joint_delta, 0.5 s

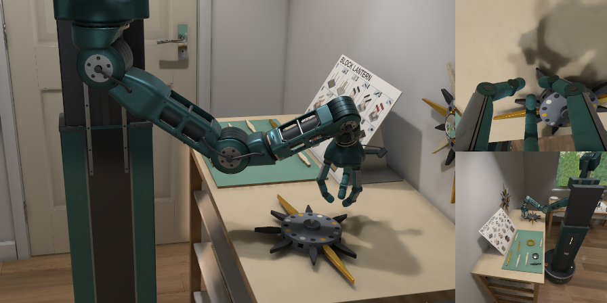R joints -73 49 70 36 -102 125, 182 540 62, 2 -3 -100, 78 -62 4, 25, tips 0 -20 152, 19 11 153, -18 10 152. Torso joints 619. Base. Camera 1436 -47 742, -90 22 -39, 23 97 2

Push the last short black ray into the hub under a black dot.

R357546443446588605504t500498500i501500500m499501500 B500500500
